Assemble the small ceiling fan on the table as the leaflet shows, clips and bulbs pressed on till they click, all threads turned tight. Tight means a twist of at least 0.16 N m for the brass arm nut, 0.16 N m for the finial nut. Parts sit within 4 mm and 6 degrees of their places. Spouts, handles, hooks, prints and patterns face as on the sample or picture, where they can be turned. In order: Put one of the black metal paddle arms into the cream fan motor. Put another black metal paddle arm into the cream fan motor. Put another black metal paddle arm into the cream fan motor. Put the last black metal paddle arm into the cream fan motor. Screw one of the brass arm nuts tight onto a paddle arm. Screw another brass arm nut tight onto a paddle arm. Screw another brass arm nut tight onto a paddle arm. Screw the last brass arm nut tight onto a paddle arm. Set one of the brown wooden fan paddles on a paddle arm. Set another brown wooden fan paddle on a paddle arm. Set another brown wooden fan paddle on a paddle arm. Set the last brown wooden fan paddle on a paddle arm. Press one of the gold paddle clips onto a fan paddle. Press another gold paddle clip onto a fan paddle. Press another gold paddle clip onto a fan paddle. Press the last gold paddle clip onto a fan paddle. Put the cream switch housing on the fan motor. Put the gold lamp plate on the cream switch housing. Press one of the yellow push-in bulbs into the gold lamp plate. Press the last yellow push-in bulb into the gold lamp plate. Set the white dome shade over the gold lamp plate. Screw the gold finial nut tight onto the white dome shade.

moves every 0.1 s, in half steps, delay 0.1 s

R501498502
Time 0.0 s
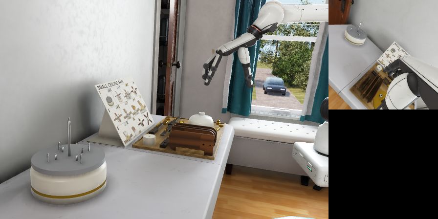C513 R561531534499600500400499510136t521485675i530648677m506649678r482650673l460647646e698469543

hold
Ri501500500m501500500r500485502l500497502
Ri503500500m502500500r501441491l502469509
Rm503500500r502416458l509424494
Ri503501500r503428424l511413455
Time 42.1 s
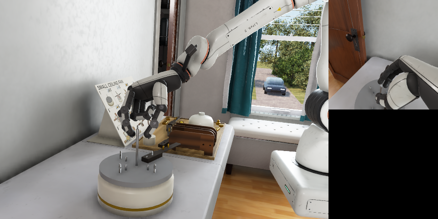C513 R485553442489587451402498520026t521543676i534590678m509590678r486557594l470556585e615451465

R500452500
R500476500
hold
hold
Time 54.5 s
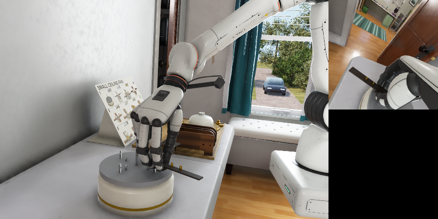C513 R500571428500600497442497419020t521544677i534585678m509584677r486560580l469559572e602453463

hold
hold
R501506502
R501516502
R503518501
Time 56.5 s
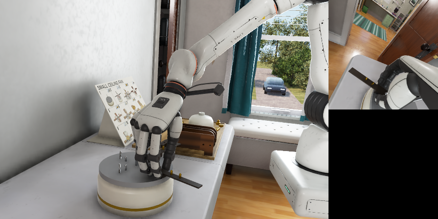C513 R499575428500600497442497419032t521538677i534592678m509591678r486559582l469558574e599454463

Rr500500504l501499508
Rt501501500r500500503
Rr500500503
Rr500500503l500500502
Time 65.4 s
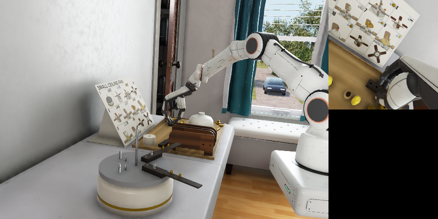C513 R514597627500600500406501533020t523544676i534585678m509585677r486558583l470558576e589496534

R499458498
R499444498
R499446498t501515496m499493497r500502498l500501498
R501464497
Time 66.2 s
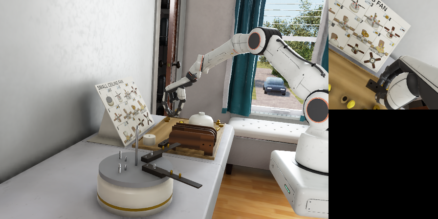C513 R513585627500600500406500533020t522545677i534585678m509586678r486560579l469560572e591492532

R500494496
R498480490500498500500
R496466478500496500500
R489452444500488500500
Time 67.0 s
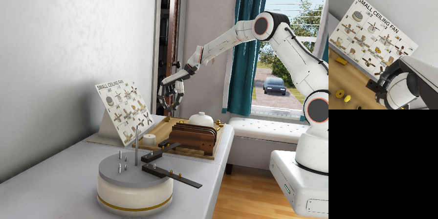C513 R508573606500600501402500519020t522545677i534585678m509586678r486560579l469560572e591479522

R471472376497474499500
R469478372497474499500
R468480371497474499500
R471482372497472499500
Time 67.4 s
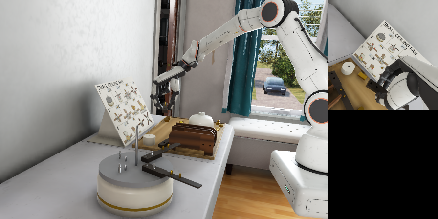C513 R501568580500600501400500500020t522545677i534585678m509586678r486560579l469560572e592469509

R469484372498472501500
R468486371496474501500
R469488372496474500500
R470488370497474499500
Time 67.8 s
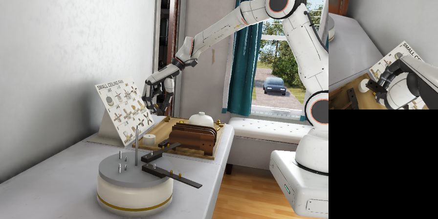C513 R493565553500600501402500480020t522545677i534585678m509586678r486560579l469560572e593463497

R471490372497474499500
R469490372498474501500
R469492372496472501500
R470494374496474501500
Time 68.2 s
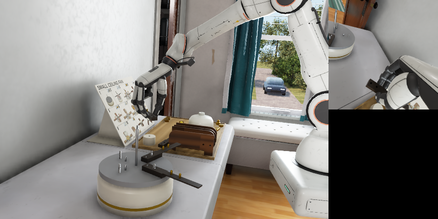C513 R486564525500600501408501461020t522545677i534585678m509586678r486560579l469560572e592460488

R470496374498474501500
R470496374498474501500
R470498374498474501500
R469500372496474501500
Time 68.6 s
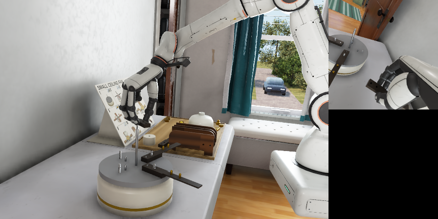C513 R479563498500600501417501444020t522545677i534585678m509586678r486560579l469560572e590459481

R470502374496474501500
R470502374496474501500
R472504380496476501500
R475508392496478501500
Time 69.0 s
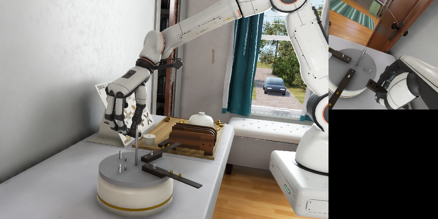C513 R472564470500600500430500429020t522545677i534585678m509586678r486560579l469560572e585460475

R479510414498482501500
R485512441498488501500
R494512468496494501500
R497506488t502514496i499493498r499501500
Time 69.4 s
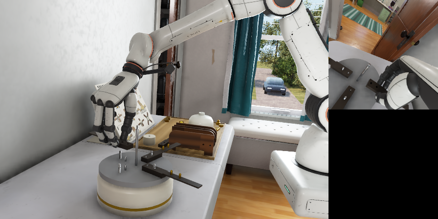C513 R467567454501600500439501421020t522545677i534585678m509586678r486560579l469560572e578463471

hold
hold
hold
hold
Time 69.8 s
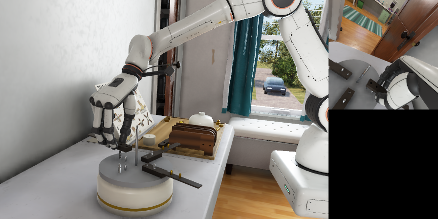C513 R467567453500600499439499421020t523545677i534585678m509585677r485561579l469560572e578464471

hold
R501498504
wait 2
R503498501
hold
R503500501
R500506500501498502500
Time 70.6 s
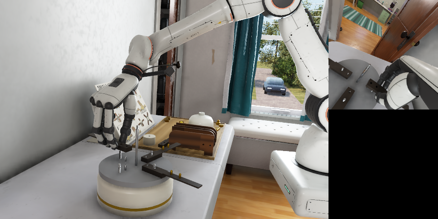C513 R467568453500600499439499421020t523545677i534585678m509585677r485561579l469560572e577464471

R498514501
R498516501501498502500
R501514502
R503506501
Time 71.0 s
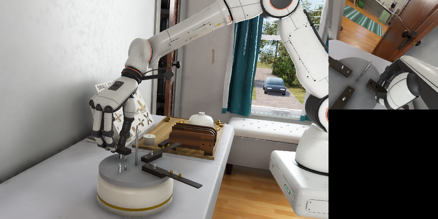C513 R466570453499600499440499420020t523545677i534585678m509585677r485561579l469560572e576465471

hold
hold
hold
R503506501
R503516501
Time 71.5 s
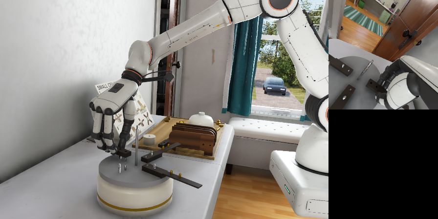C513 R467571453499600499440499420020t523545677i534585678m509585677r485561579l469560572e576465471

R501520502
R500514500
R502506499
hold
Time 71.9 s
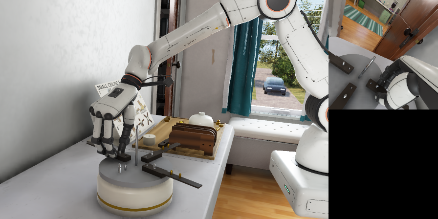C513 R466575453499600499440499420020t523545677i534585678m509585677r485561579l469560572e574466471

R503500501
Rt500514496i499492497
Rt500510497i499494498m500495498
Rt500503499i500498499m500498499
Rt500499500i500501500m500501500
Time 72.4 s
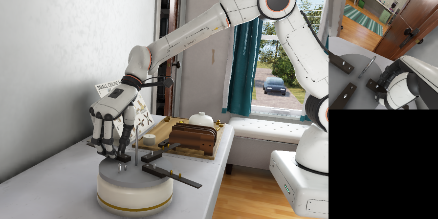C513 R466575453499600499440499420020t523545676i534585678m509586677r485561579l469560572e574466471

Rt500499500i500502500
Rt500498500i500502500m500502500
Rt500497500i500502500m500502500
Rt499495500i500505500m500506500r500499502l500499502
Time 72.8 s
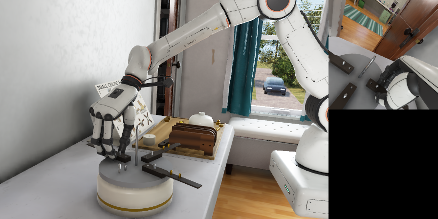C513 R466575453499600499440499420023t523543676i534588678m509587678r485561579l469560572e574466471

Rt499494500m500505500l501496504
Rt498494500r500497508l500498506
Rt498496501r500498506l501498508
Rt498497501
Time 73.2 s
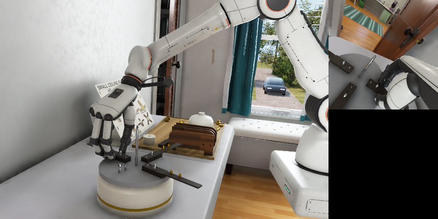C513 R466575453499600499440499420033t523539676i534592678m509593678r485559583l469557576e574466471

Rt498498501r500500503l501499505
Rr500500503l501499504
Rt498499500l501500502
Rr500500503l501500502
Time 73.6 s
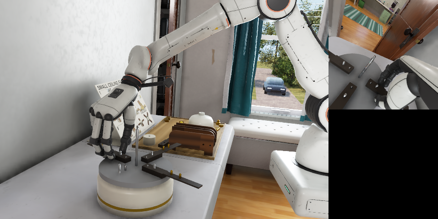C513 R466575453499600499440499420034t521537677i534593678m509593678r486558589l469556583e574466471

Rt498500500r500500503
Rt499500500
R503498501r500499502
R503496501t499500500
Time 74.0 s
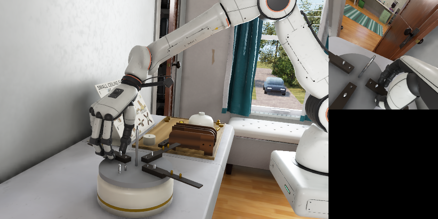C513 R466575453499600499440499420034t521538677i534593678m509593678r486558593l470556585e574466471

R501482502
R501464502t500501500
R503446503500502500500t501502500
R507436512500504500500
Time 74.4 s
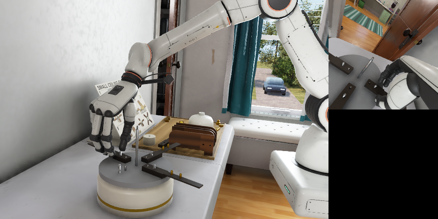C513 R466572454499600499440499420034t520538677i534593678m509593678r486557594l470556585e576465471

R518432540497514499500
R530434572495524498500
R540440596495530498500
R546450606497534497500
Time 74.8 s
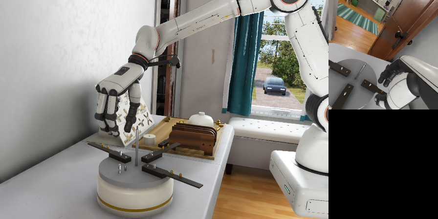C513 R470558462499600498432498427032t521540677i534593678m509593678r486557594l470556585e585460472

R548460612496538495500
R549466614494538496500
R550472616494538496500
R553478619496538495500
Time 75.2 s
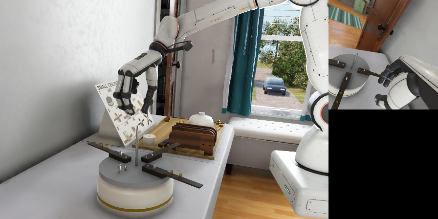C513 R480549485499600493415496448032t521540677i534593678m509593678r486557594l470556585e598455475

R553484617496538495500
R551488618496538495500
R551496619496540495500
R552502621497540497500
